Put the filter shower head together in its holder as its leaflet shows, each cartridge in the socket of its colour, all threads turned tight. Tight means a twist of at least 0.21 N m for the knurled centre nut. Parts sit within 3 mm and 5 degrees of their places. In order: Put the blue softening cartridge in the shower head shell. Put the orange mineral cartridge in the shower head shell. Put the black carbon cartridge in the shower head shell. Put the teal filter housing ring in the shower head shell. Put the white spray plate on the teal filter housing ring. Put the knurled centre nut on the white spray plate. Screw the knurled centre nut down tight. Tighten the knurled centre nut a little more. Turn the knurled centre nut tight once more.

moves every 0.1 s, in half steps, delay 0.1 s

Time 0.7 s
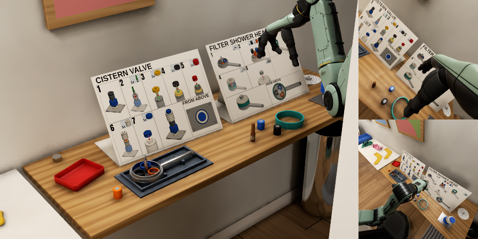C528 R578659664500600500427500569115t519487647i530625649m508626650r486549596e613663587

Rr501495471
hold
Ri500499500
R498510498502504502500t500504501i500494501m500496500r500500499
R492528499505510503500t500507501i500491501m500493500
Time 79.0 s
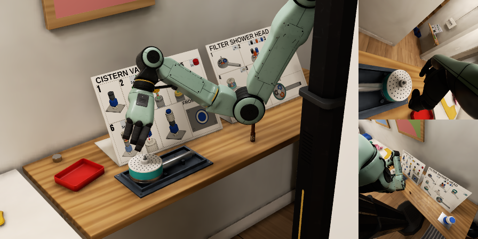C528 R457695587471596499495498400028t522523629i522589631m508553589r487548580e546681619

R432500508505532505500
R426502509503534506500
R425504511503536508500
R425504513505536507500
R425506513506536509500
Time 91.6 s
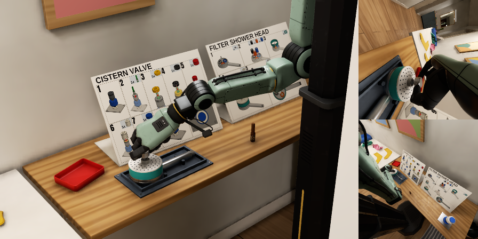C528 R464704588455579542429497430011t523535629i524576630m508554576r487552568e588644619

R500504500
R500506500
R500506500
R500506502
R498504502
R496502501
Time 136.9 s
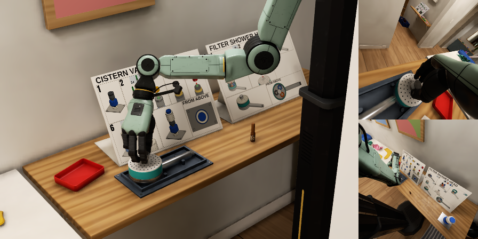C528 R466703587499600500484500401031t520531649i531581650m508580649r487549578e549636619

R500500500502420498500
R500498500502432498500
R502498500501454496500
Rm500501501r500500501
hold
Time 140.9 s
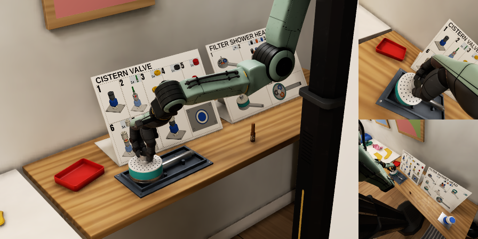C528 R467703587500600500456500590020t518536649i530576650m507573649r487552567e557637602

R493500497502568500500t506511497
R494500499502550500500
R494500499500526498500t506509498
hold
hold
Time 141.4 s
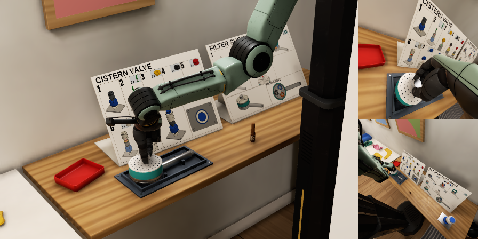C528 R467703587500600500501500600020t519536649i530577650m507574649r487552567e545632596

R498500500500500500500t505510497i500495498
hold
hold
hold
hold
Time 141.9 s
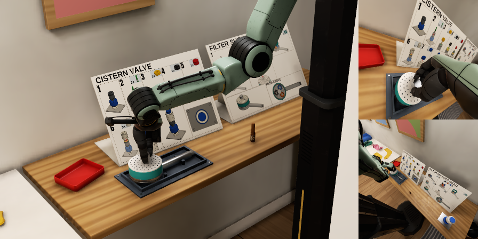C528 R467703587500600500501500600020t520536648i531577649m507573649r487552567e546632597

R500500500
hold
hold
hold
R500500500t502510498i499494499
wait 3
R496500501500496500500t501507499i499496499m500498499
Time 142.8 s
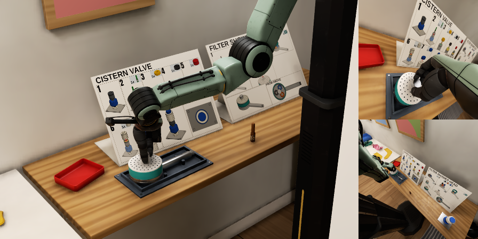C528 R467703587500600500501500600020t521536648i531577650m507573649r487552567e546632597

R492500499500488500500t500502500i500499500m500499500
R492500499500472500500t501500500i500501500m500501500
R494500499500456500500t501499500
R496500499500438500500i500501500m500500499
R498500500500422502500t500499500i500501500m500500499
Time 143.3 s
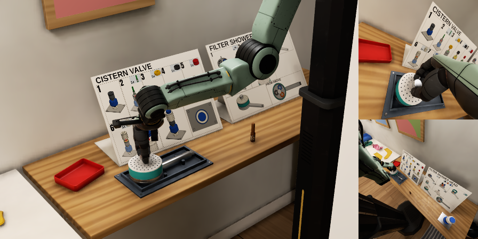C528 R466703587501600500467500594024t520534649i530578650m507576649r487552567e554636601

R500500500498420502500t500497500i500503500m500502500
R500500500498422502500i500502500m500502500
R500502500500426502500
R502502502500434502500m500501500r500499501
R502502500498438500500m501502500r500498505
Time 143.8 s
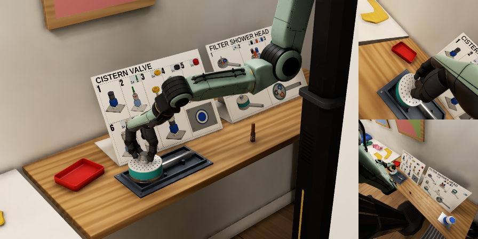C528 R466703587500600501412500548029t520531649i531581650m507578649r487551567e572642612

R502502502498442500500
R502502502498446500500
R500500502498448500500m500501500r500499503
R500500502498448500500r500499505
R500502500498450500500t499500500r500499506
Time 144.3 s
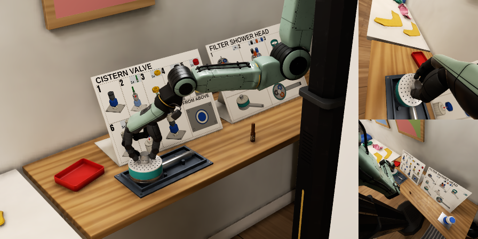C528 R466703587500600500400500491031t520531649i531581650m508580649r487549575e578643617

R500502500500452500500
R500502502500450500500
R500502502498450500500
R500500500498450498500m500501500
R500500500500448498500
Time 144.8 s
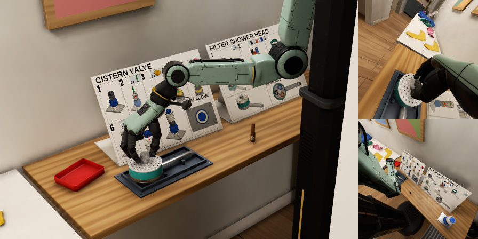C528 R466703587500600500413500450031t519531649i531581650m508580649r487548578e575643618

R500502500500444498500
R500500500500440498500
R500500500500438498500
R500500502500432498500
R500500502500426498500
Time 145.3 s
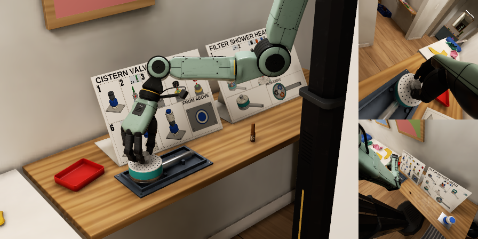C528 R466703587499600500456500410031t519530649i531581650m508581649r487548578e560640619

R500500500500422498500
R500500500502416498500r500500501
R502500500501416496500
R502498500501428496500r500500501
R502498500500446498500
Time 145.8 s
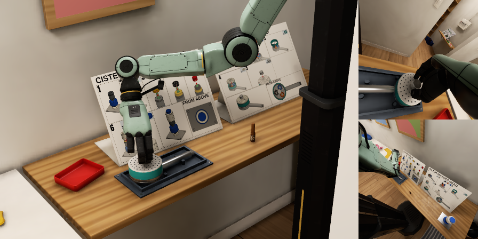C528 R466703587499600500530500405031t519531649i531581650m508581649r487548579e536630618

R502498500500470498500
hold
R502500502502500498500
hold
Rt500503500i500498500m500499501
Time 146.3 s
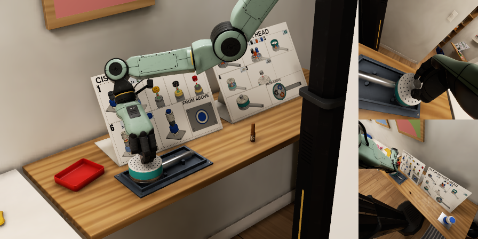C528 R466703587500600500542500409031t519531649i531581650m508581649r487548579e532627617

R500500500500502500500t500506500i500495500m500496501
R500500500500504500500t500506500i500495500m500495500
R502500500500504500500t500501500i500496500m500494500
R502500500500508500500t500504498i500499499m500499499
R500500500500520500500t501509497i499497498m500499498r500500497
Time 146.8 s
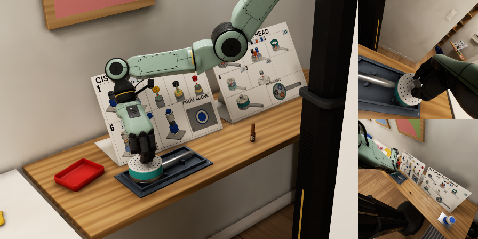C528 R466703587500600500538500408023t519534649i531577650m508575650r487548579e533628617

R500500500500536500500t502513496i499496498m500498498r500500496
R502500500500560500500t502511498i499495499
R502498500500578502500r500500497
R502498498500582502500r500500497
R502500498500582502500r500500497
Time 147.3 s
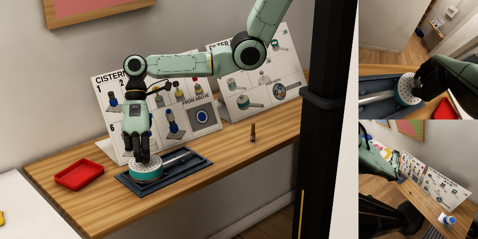C528 R466703587501600501480501402021t518536649i530577650m508575648r487548574e552637619

R502500498500576502500r500501497
R500500498500570502500t503510497r500501497
R499500496500566502500
R499500496500560502500r500501497
R499500496500556502500
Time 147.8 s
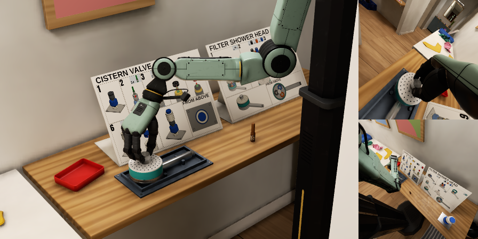C528 R466703588501600500424501435021t518536648i530576650m508574648r487550570e571642618

R499500496500554502500r500501498
R499500496500552502500t504511498r500502499
R497500496500550502500
R497500496500548502500
R497500496502548502500
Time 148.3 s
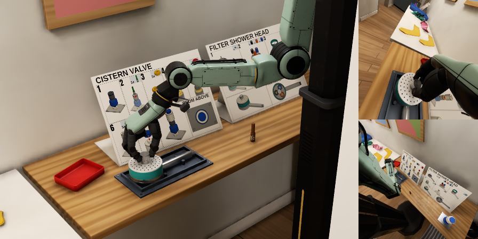C528 R466703588500600500402500480021t518535649i530576650m508574648r487552567e578643617

R497500496502550500500t505511497
R497500496500552500500
R495500497500554502500
R495500497502556500500
R495500495502558500500
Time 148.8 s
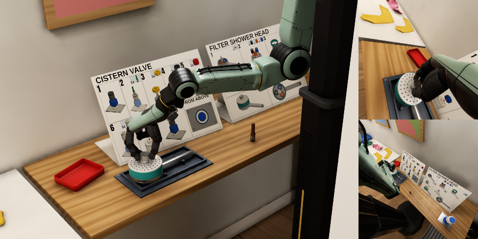C528 R466703588500600500405500531021t518536648i530576650m508574648r487552567e576643615

R495500495502560500500
R495500497502566500500
R495500497502572500500
R495500497502574500500
R493500497502580498500
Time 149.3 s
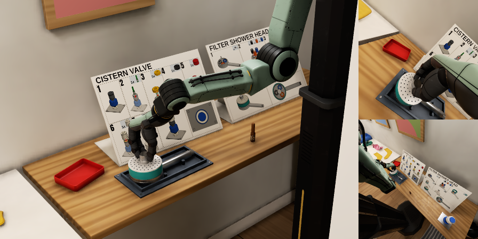C528 R467703587500600500443500582021t518536648i530576650m508574648r487552567e563640606

R493500497502584498500
R493500497502574500500
R494498499502558498500
R494498501502534498500
Rt506510498m500498499
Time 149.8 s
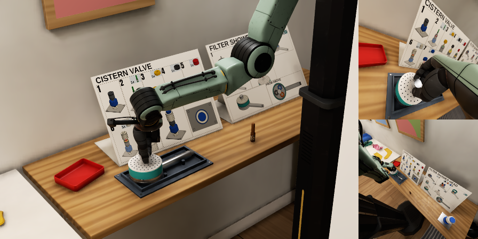C528 R466703587500600501499499600021t518536648i530577650m508575648r487552567e545632596

R496500501500502500500
hold
R498500500
hold
R498500500
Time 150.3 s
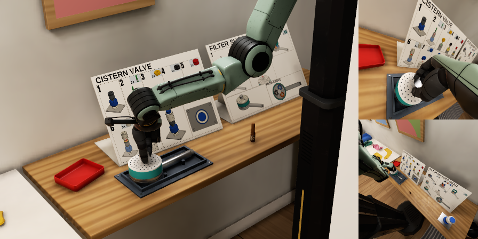C528 R467704587500600500501500600021t519537648i530577650m508575648r487552567e545632596

hold
R500500500
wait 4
R500500500
hold
Rt503509498i499493498
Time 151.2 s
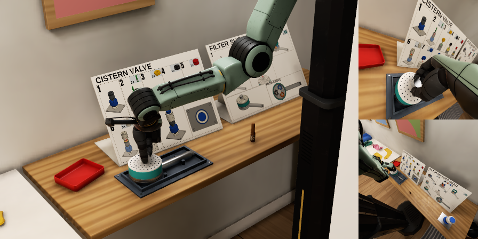C528 R467704587500600501500499600021t520537648i530578650m508575648r487552567e546632596

hold
R498500500500498500500t502505499i500496499
R496500499500494500500t500501500i500499500m500499500
R494498499500486500500t500499500i500501500m500501500
R494498499500470500500
R496500499498450500500t501499500i500501500m500501500
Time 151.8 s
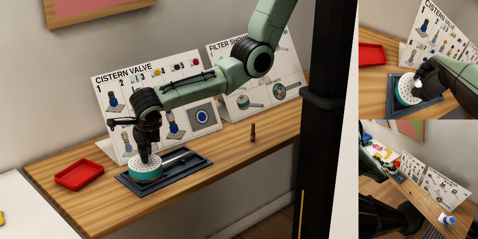C528 R466703587500600501482500598024t520535649i531579650m508577649r487552567e549633598

R500500498498432500500i500502500m500501500
R500500500500422500500t501498500i500503500m500502500
R500500500500420502500t500498500m500501499
R500502500498422502500
R502502500498428500500
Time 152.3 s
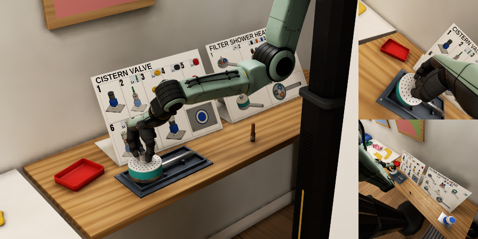C528 R466703587501600500425500566028t520533649i531582650m508579648r487552567e568641609

R502500502500436500500r500500501
R502500502498440502500t500499500m500501501r500498505
R502502500498442502500r500498505
R500502502498446500500r500498505
R500502502498448500500t499499500m500501501r500499505
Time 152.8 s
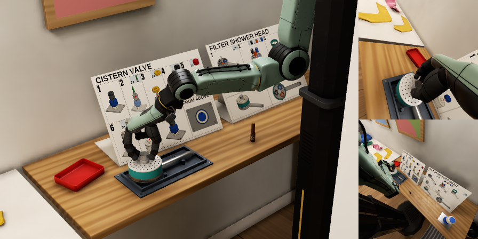C528 R466703587500600501401500513030t520532649i531582650m508580649r487550573e577643616

R500502500498450500500r500499505
R502502500500452500500r500499504
R502502502500452500500
R500502502498450498500
R500500502498450498500r500500501
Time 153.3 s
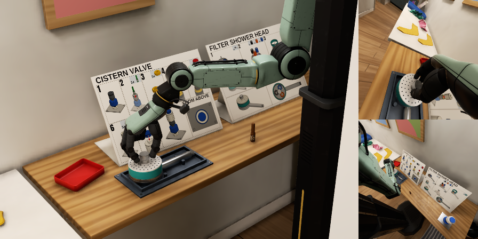C528 R466703587500600501406500465031t520531649i531582650m508581650r487548578e577643617

R498500500500448500500
R500500500500448500500i500499500
R500500502500444498500
R500500500500440498500
R500500500500436498500
